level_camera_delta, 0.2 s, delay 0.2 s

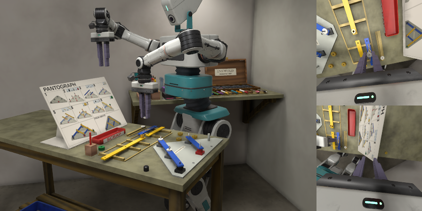R -294 97 1497, 0 100 -1, -84 0 54, 31. L -70 340 1315, 0 100 0, -81 0 58, 20. Base. Camera 435, 0 22 98, 100 2 0

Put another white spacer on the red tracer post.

R500500500500500500500 L563498422500497499480 B500500500
